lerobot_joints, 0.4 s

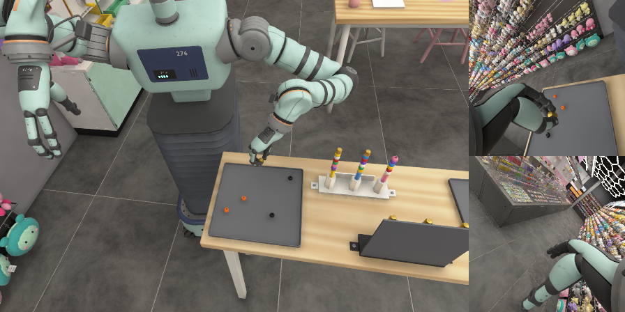R joints 138 56 -89 88 -112 99 -149, 527 -84 1250, 0 0 -100, 100 0 0, 81, tips 13 -10 103, 18 89 104, 3 90 105. L joints 13 64 6 137 110 -94 23, 363 251 937, 0 0 -100, -60 80 0, 8, tips 13 -28 104, 20 -48 106, 5 -49 105. Torso joints 216. Base. Camera 866 248 1592, -62 -9 -78, -3 100 -9
{"right_j1.pos": 138.2, "right_j2.pos": 56.1, "right_j3.pos": -89.3, "right_j4.pos": 88.2, "right_j5.pos": -111.8, "right_j6.pos": 98.5, "right_j7.pos": -148.7, "right_grip.pos": 100, "right_thumb_x.pos": 12.6, "right_thumb_y.pos": -10.3, "right_thumb_z.pos": 103.3, "right_index_x.pos": 17.8, "right_index_y.pos": 89.0, "right_index_z.pos": 104.3, "right_middle_x.pos": 3.4, "right_middle_y.pos": 89.6, "right_middle_z.pos": 105.3, "left_j1.pos": 12.9, "left_j2.pos": 63.6, "left_j3.pos": 6.0, "left_j4.pos": 137.2, "left_j5.pos": 109.5, "left_j6.pos": -94.3, "left_j7.pos": 23.1, "left_grip.pos": 10, "left_thumb_x.pos": 12.6, "left_thumb_y.pos": -28.3, "left_thumb_z.pos": 104.0, "left_index_x.pos": 19.9, "left_index_y.pos": -48.2, "left_index_z.pos": 105.7, "left_middle_x.pos": 5.4, "left_middle_y.pos": -49.4, "left_middle_z.pos": 105.1, "t1.pos": 216.0, "forward.pos": 0.0, "left.pos": 0.0, "turn_left.pos": 0.0}

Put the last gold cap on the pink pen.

{"right_j1.pos": 138.3, "right_j2.pos": 56.1, "right_j3.pos": -89.4, "right_j4.pos": 88.1, "right_j5.pos": -111.7, "right_j6.pos": 98.7, "right_j7.pos": -148.8, "right_grip.pos": 100, "right_thumb_x.pos": 12.6, "right_thumb_y.pos": -10.3, "right_thumb_z.pos": 103.3, "right_index_x.pos": 17.8, "right_index_y.pos": 89.0, "right_index_z.pos": 104.3, "right_middle_x.pos": 3.4, "right_middle_y.pos": 89.6, "right_middle_z.pos": 105.3, "left_j1.pos": 9.0, "left_j2.pos": 69.6, "left_j3.pos": 17.4, "left_j4.pos": 133.3, "left_j5.pos": 110.9, "left_j6.pos": -95.0, "left_j7.pos": 33.5, "left_grip.pos": 0, "left_thumb_x.pos": 12.7, "left_thumb_y.pos": -32.4, "left_thumb_z.pos": 102.8, "left_index_x.pos": 19.8, "left_index_y.pos": -44.8, "left_index_z.pos": 104.1, "left_middle_x.pos": 5.4, "left_middle_y.pos": -47.8, "left_middle_z.pos": 104.4, "t1.pos": 215.1, "forward.pos": 0.0, "left.pos": 0.0, "turn_left.pos": 0.0}
